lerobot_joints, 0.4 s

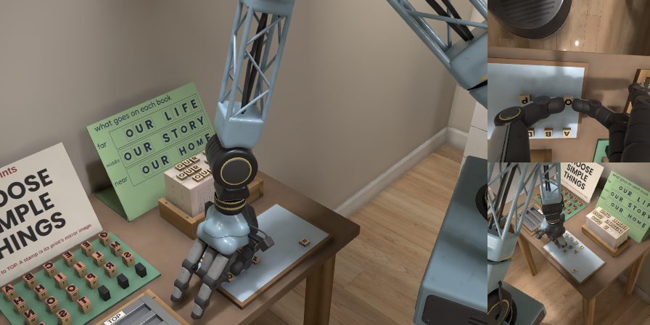R joints 0 42 13 128 -33 11 -31, 543 115 802, 2 6 -100, 29 96 6, 10, tips 0 -18 157, 30 111 168, 0 15 160, -30 111 168. Torso joints 533. Camera 131 787 1608, 40 -73 -56, -88 -47 -2
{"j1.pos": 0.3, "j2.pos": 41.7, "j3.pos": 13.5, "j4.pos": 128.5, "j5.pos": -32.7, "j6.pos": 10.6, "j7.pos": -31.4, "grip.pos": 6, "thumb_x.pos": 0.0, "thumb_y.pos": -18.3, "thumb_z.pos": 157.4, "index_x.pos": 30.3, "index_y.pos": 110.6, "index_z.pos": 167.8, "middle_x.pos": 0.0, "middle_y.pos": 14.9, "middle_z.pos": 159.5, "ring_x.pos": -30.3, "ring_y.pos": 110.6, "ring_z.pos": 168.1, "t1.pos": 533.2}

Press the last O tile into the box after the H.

{"j1.pos": 9.6, "j2.pos": 37.2, "j3.pos": 19.0, "j4.pos": 127.9, "j5.pos": -26.4, "j6.pos": 16.5, "j7.pos": -42.3, "grip.pos": 0, "thumb_x.pos": 0.0, "thumb_y.pos": -15.9, "thumb_z.pos": 156.6, "index_x.pos": 30.3, "index_y.pos": 105.0, "index_z.pos": 170.7, "middle_x.pos": 0.0, "middle_y.pos": 10.9, "middle_z.pos": 158.5, "ring_x.pos": -30.3, "ring_y.pos": 113.5, "ring_z.pos": 166.1, "t1.pos": 533.0}
